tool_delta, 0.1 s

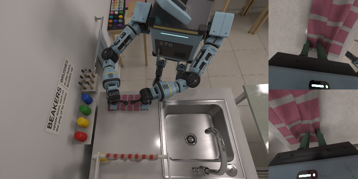R -269 1050 390, -22 98 -1, -1 -1 -100, 25. L -49 1050 384, -14 99 1, 0 -1 100, 25. Base. Camera 1975, -10 89 45, 99 11 0

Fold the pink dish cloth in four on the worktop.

R500498505500500500497 L499502502500499500496 B500500500
